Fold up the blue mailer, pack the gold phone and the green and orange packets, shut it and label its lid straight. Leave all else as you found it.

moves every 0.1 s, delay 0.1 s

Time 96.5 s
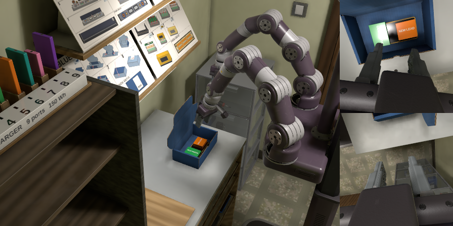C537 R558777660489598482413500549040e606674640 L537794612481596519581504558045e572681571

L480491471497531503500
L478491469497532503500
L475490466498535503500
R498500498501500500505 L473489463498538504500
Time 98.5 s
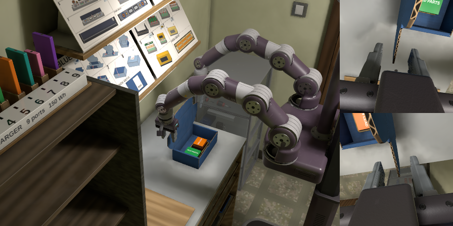C537 R532796656491598482412500547045e586697641 L498797590510598518588500453045e543698555

L501499501
hold
hold
hold
R502500498500503500463 L502499498500496500463
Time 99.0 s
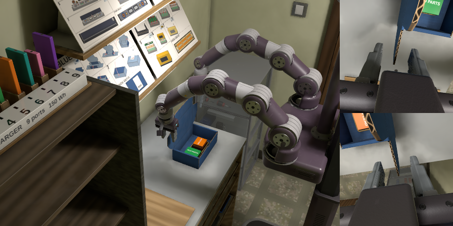C537 R532796657491598482412500547045e586697641 L498797591509598518588500453045e543699555

R505500497500509500500 L504499497500490500500
R509499494500523501500 L510499496500478500500
R512498490500536501500 L516499496500465500500
R512498486500542500500 L519498498500458500500
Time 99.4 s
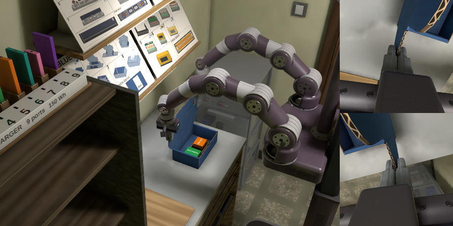C537 R533797655487598484421500561007e588694640 L500798590506598520595500469006e545696554

R511498484500544500497 L519498500500456499500
R507499482500546500500 L518499504501454499500
R504499482499546500506 L517500506501453500500
R501499481499545500500 L516499509500454500500
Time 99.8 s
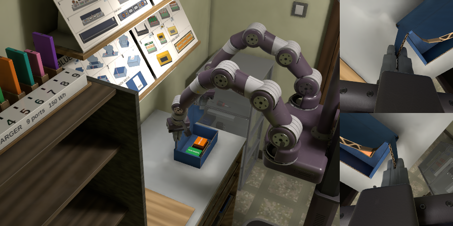C537 R538796649479598496476499597002e591686633 L508797590493598519594500535007e552688556

R498499481499545499500 L515499512500455499500
R494499481499546500500 L512499515501454499500
R493500483500544500500 L510500515501456500500
R495500489500529500500 L506499510500471500500
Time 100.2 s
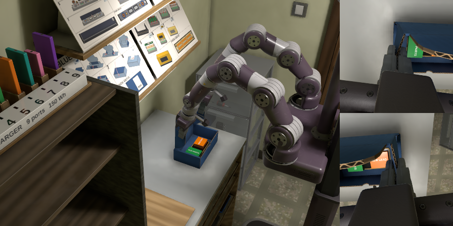C537 R537796641481598509544500590007e589685624 L514797595482598510550500587006e558686562

R498499496500509500513 L502499504500490500514
R503498504499484500500 L498498495500515500500
R507497511499464500521 L495497487500536500515
R508494516500456500500 L492494484500545500500
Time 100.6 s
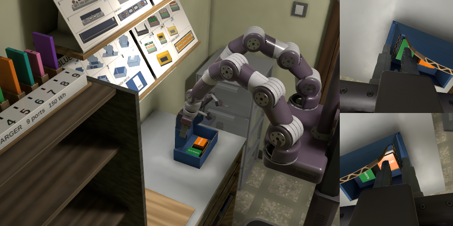C537 R536796640483598512557500582020e588685622 L514797597481598507536500593020e559686564

R506489517500456500500 L489489486500545500500
R503477513500465500500 L491477491500535500500
R501469508500476501500 L494469494500523500500
R502478503500488500500 L498477496500512500500
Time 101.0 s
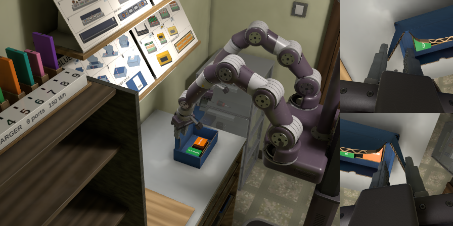C537 R538791646479598500500500600030e593682630 L510792591489598517583500556030e556683556

R502491501500496500500
hold
hold
R499482490501510496470 L520503491501487491470
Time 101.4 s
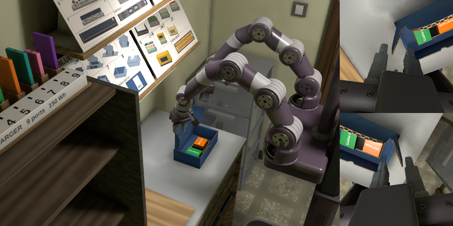C537 R538785647479598498489500599030e595679630 L509786590491598518589500546030e557680554

R497463479502520493500 L540508483502474482500
R492457475502524493500 L543515480502471480500
R485463476501525495500 L535524484502474482500
R470478481500526500500 L520536492501481488500
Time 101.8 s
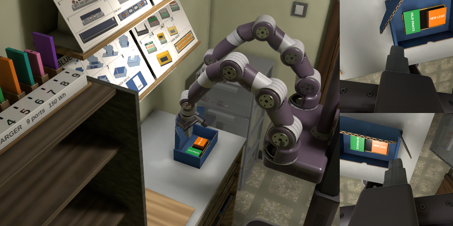C537 R536773641486599503513498599000e597674623 L522790585505598520569483570000e557679552

R459494487500525505500 L508545499500487494500
R469508493500516504500 L502547502500490497500
R487515496499507502500 L502545502500492498500
R501510497 L503535501500495499500
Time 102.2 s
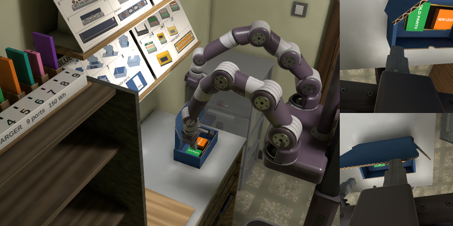C537 R523770635486599508544499590000e591679619 L527809584512597522548475584000e550691554

R508507495500500501500 L504525502
R511508494 L501520501
R512510494 L499517501
R514512493 L499512500
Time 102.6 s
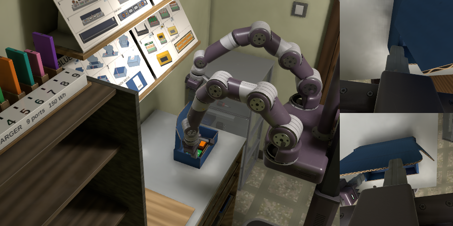C537 R524771633484598509546500589000e591678618 L528821584512597523544474586000e546702557

R515516492
R516522491
R516528491
R513533493
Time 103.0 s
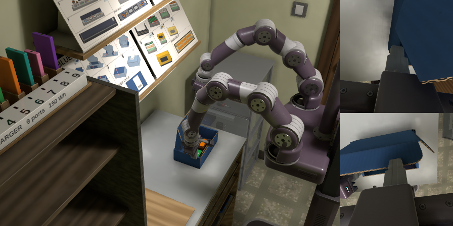C537 R531773630483598509545500589000e594675616 L528821584512596524544474586000e546703557

R509533495
R503536499
R496536502
R493524503
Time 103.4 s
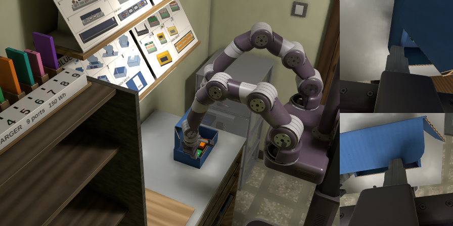C537 R536787627484598508545500589000e591680616 L528821584513596524544473586000e546703557

R496508502
R502487499
R507470496
R504461498
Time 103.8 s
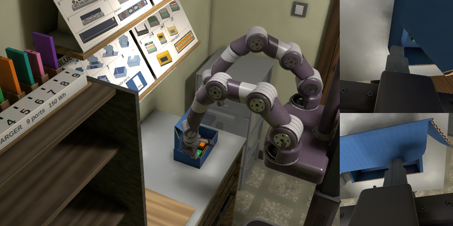C537 R535791628484598508545500589000e589682616 L528821584513596524544473586000e546703556

R502461503499500499500 L499507500
R507474519494500499500 L497491497
R514489536488500499500 L492474493
R518497544486499499500 L481468488502500500500
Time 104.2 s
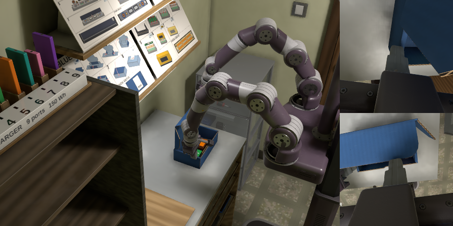C537 R537776631485599505545503589000e597674618 L527820583513596523544473586000e546701556

R518500545486499500500 L471474482504500499500
R515505544486499500500 L465479479504500498500
R509510541486499501500 L464482481504500497500
R500521533488500502500 L466480495504499498500
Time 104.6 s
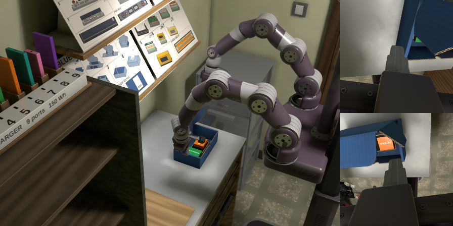C537 R544777650486597483544522587000e600677635 L516809577514595528544469584000e544695547

R490531522490501502500 L470477512504499498500
R482538508493501502500 L477475527503498499500
R478538496496502502500 L485478533503498499500
R485524493499502502500 L493486522
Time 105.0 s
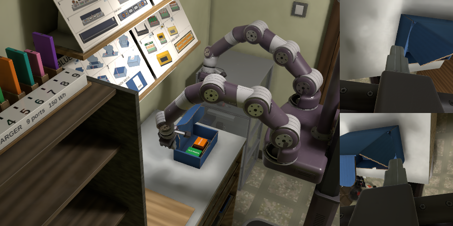C537 R540789661483593467544537582000e594692648 L502799581517593533541463583000e540697545

L499495507501499500500
hold
hold
R501500499500500500500
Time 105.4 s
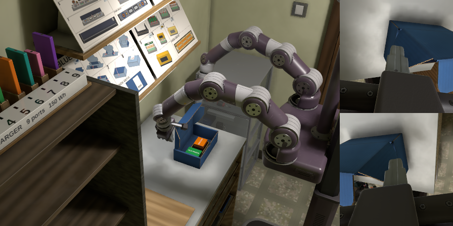C537 R536795659481592466545539581000e591697648 L500796586517592535539461583000e540697548

hold
hold
L501500499
hold
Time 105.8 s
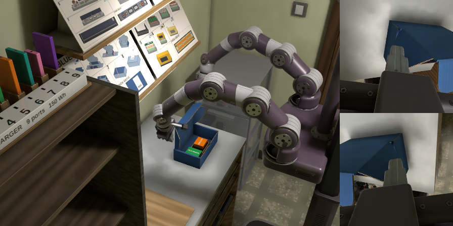C537 R536795659481592466545539581000e591697648 L500796586517592535539461583000e540697548

hold
hold
R495499489 L506499511
R490499479 L512499522
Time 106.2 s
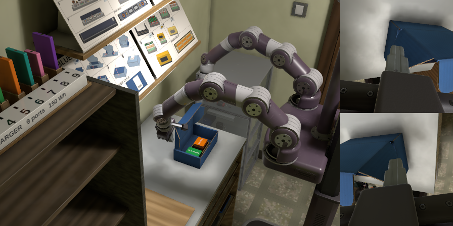C537 R536795659481592466545539581000e591697648 L500796586517592535539461583000e540697548

R489499477 L514499523
R490499480 L513499520
R493499483 L510499516
R495500486 L508500512
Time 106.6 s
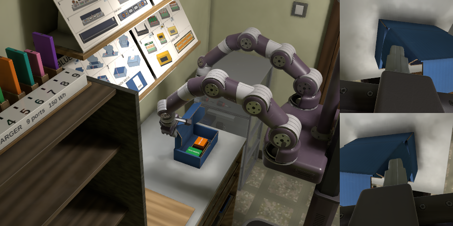C537 R531795650482592466545538581000e588697643 L505796596516592535539461583000e543697553

R497500492 L504500507
L504500504
R503501493 L507501502
R508503490 L513503499
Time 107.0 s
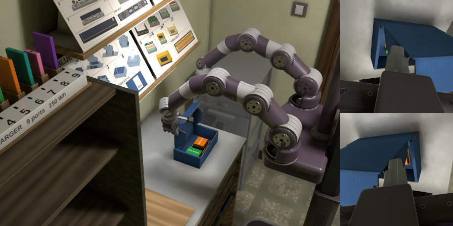C537 R530795648482593467545537581000e587696641 L506796598516593534539462584000e544696555

R516506486 L521507495
R522510483 L527511492
R524514482 L528515491
R522518482 L527518492
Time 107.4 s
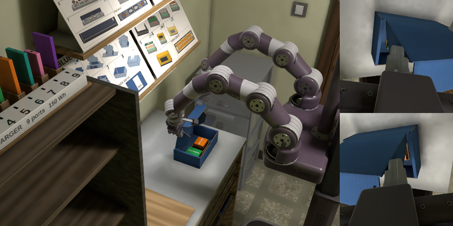C537 R536796645480593468545538581000e590693640 L512797595514593535539462584000e546693553

R521522483 L526522493
R520526484 L524526494
R517529485 L522530495
R513528487 L518529497
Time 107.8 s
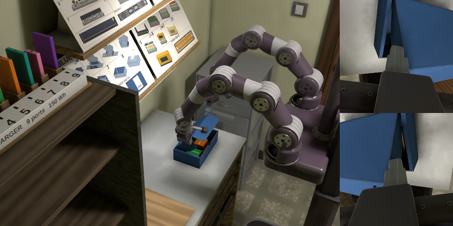C537 R546804639481593468545538581000e591693640 L522805589515593535539462584000e548693552

R508518490 L513518499
R503505494 L506505501
R498490500 L498490502
R494480507 L491480501
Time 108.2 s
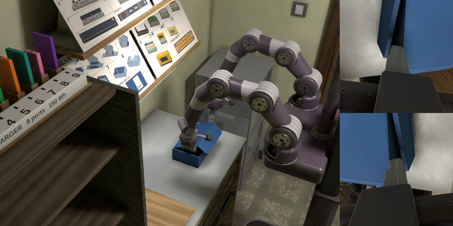C537 R550811637481593467545538581000e590697640 L526813588515593534539462584000e547697553

R498481518 L484481491
R504488526 L481488482
R504495519 L487494486
L496498494
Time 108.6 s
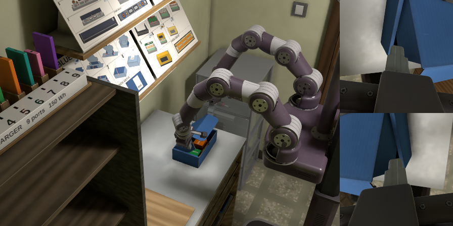C537 R549805645481592466545539581000e593693644 L520806584516592535539461583000e546694549

hold
R502499500
hold
hold
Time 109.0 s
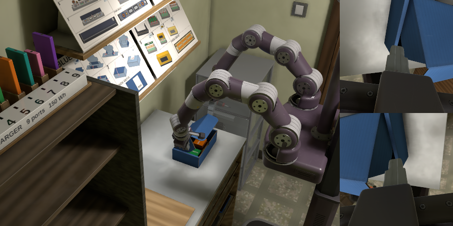C537 R549804646481592466545539581000e593694645 L518806583517592535539461583000e545694548

R501499499 L501499500
L502498500
hold
R502499499 L501499499
hold
